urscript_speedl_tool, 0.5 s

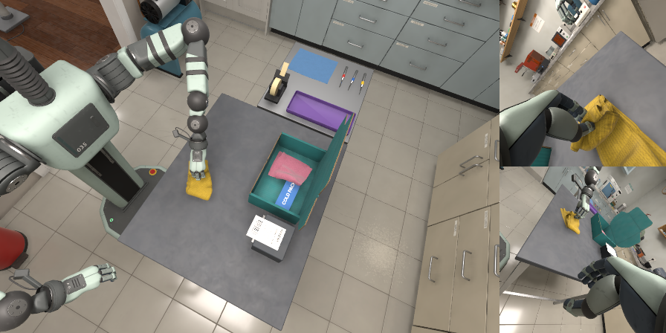R -370 774 33, 0 100 1, 82 -1 57, 40, tips 13 13 104, 17 66 105, 3 65 105, -10 66 102. L -151 873 396, 0 99 -11, -1 11 99, 1, tips 13 -32 104, 16 -46 106, 4 -46 105, -11 -41 102. Base. Camera 929, 5 89 44, 100 -5 0

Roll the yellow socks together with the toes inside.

speedl(in_tool([0.000, 0.001, 0.000, 0.00, 0.00, 0.00]), a=5) # right
rq_move(128) # right
set_thumb([0.000, 0.000, 0.000]) # right
set_index([0.000, 0.000, 0.000]) # right
set_middle([0.000, 0.000, 0.000]) # right
set_ring([0.000, 0.000, 0.000]) # right
speedl(in_tool([0.000, 0.026, 0.046, 0.17, 0.01, 0.00]), a=5) # left
rq_move(255) # left
set_thumb([-0.002, 0.023, 0.008]) # left
set_index([0.002, -0.019, 0.005]) # left
set_middle([-0.001, -0.011, 0.002]) # left
set_ring([0.000, -0.015, 0.002]) # left
set_base([0.000, 0.000, 0.000])
